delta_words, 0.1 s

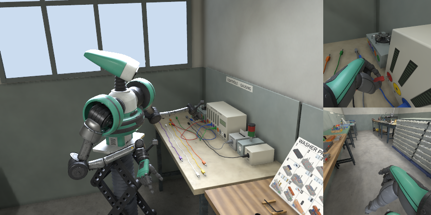R -61 758 1149, 56 80 -21, -37 1 -93, 72, tips 15 -12 123, 15 106 124, 6 43 74, -10 40 66, -22 39 60. L 305 792 2107, 58 81 8, 14 0 -99, 2, tips 13 -35 124, 19 -57 125, 6 -45 62, -10 -43 55, -22 -41 51. Base. Camera 850, -1 30 95, 100 5 0

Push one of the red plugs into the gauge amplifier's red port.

R right 1 tipaway 0 close 1t500500500i500500500m500500500r500500500l500500500 L right 3 up 1 near 1 tipaway 0 close 2t507475489i502523489m500500500r500501500l501501501 B500500500
